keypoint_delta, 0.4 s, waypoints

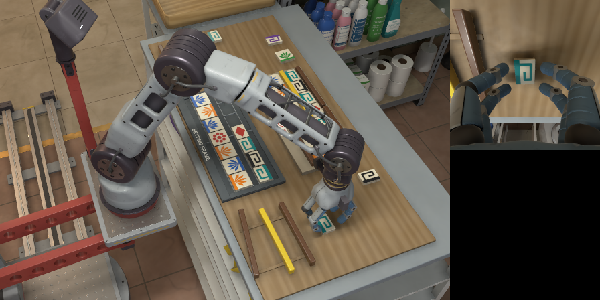R 253 1119 720, 0 100 0, 92 0 39, 45, tips 18 -31 147, 18 31 147, -18 31 146, -18 -31 146. Base. Camera 1165, 0 77 64, 100 0 0

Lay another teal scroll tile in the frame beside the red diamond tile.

R499518501504500500496500497t500502500i500498500m500500500r500501500 B500500500
